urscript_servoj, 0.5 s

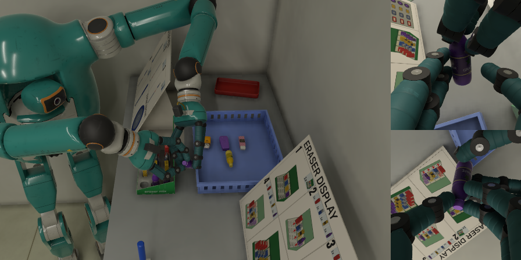R joints 93 2 -45 48 86 -61 -75, 527 282 218, 8 76 -64, -66 53 54, 8, tips 0 -9 144, 12 16 147, -12 14 146. L joints 83 101 -79 122 -104 33 -87, 509 320 199, 69 -26 -67, -62 -69 -37, 31, tips 0 36 144, 12 -14 156, -12 -10 156. Torso joints 484. Base. Camera 1104 35 862, -68 34 -65, 43 90 2
servoj([1.6275, 0.0392, -0.7792, 0.8388, 1.4989, -1.0628, -1.3074]) # right
rq_move(240) # right
set_thumb([0.000, -0.009, 0.144]) # right
set_index([0.012, 0.016, 0.147]) # right
set_middle([-0.012, 0.014, 0.146]) # right
servoj([1.4426, 1.7651, -1.3708, 2.1344, -1.8229, 0.5806, -1.5156]) # left
rq_move(193) # left
set_thumb([0.000, 0.036, 0.144]) # left
set_index([0.012, -0.014, 0.156]) # left
set_middle([-0.012, -0.010, 0.156]) # left
set_torso([0.484])
set_base([0.000, 0.000, 0.0000])

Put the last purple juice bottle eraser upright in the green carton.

servoj([1.5474, 0.1689, -0.8562, 1.1516, 1.4285, -1.0412, -1.2710]) # right
rq_move(255) # right
set_thumb([0.000, -0.004, 0.141]) # right
set_middle([-0.012, 0.006, 0.143]) # right
servoj([1.4387, 1.9629, -1.3679, 2.1867, -1.5737, 0.5389, -1.7728]) # left
set_thumb([0.000, 0.035, 0.144]) # left
set_base([0.000, 0.000, 0.0001])
